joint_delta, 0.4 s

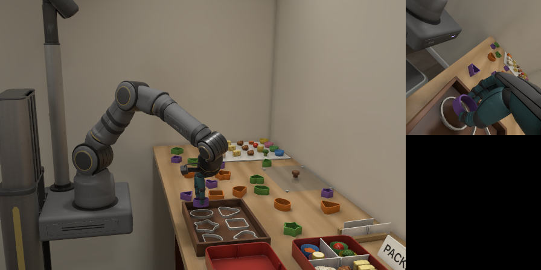R joints 32 31 -17 86 33 94 -144, 372 -212 65, 0 0 -100, 3 100 0, 26, tips 13 20 105, 18 58 105, 4 58 105. Torso joints 477. Base. Camera 128 -1362 547, 21 95 -24, 98 -21 1

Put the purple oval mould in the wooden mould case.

R500514504506503482491485t501507499i500495499m500497499 B500500500
